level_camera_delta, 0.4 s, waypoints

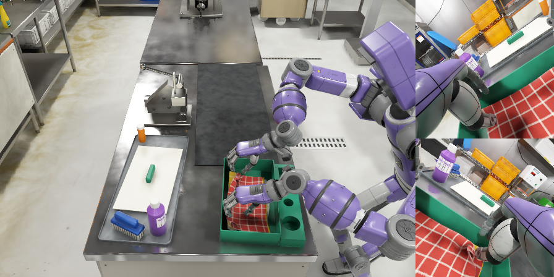R 113 878 902, -28 96 2, -96 -28 6, 24, tips 15 28 124, 21 66 125, 4 66 125, -13 65 121. L 100 885 726, -29 96 2, 96 29 -6, 41, tips 15 -19 124, 21 -74 125, 4 -74 125, -12 -73 122. Base. Camera 958, 0 63 77, 100 0 0

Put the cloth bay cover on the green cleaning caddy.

R542456566501489491501t500500500i500501500m500500500r500502500 L518475499499500494501t500500500i500499500m500499500r500498500 B500500500
